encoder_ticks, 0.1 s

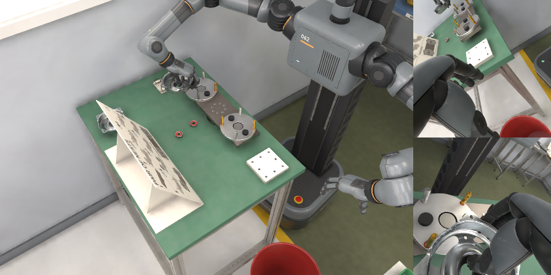R joints 72 86 -85 78 -47 98 52, 466 -360 134, -2 0 -100, -66 75 1, 33, tips 16 21 123, 26 71 125, 6 71 124, -13 42 57. L joints 7 79 7 106 118 -93 -67, 449 380 143, 0 0 -100, 0 100 0, 96, tips 17 13 122, 29 -106 123, 6 -107 125, -18 -107 121. Torso joints 639. Base. Camera 1109 502 1124, -41 -47 -78, -74 68 -3
2862,3028,1076,2933,1515,3166,2635,33,16,21,123,26,71,125,6,71,124,-13,42,57,2126,2943,2123,3251,3389,994,1283,96,17,13,122,29,-106,123,6,-107,125,-18,-107,121,639,0,0,2048

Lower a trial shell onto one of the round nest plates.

2835,3215,1070,3158,1610,2980,2846,18,20,49,115,25,58,121,6,57,119,-13,42,57,2123,2943,2125,3252,3389,995,1282,96,17,13,122,29,-106,123,6,-107,125,-18,-107,121,639,0,0,2048
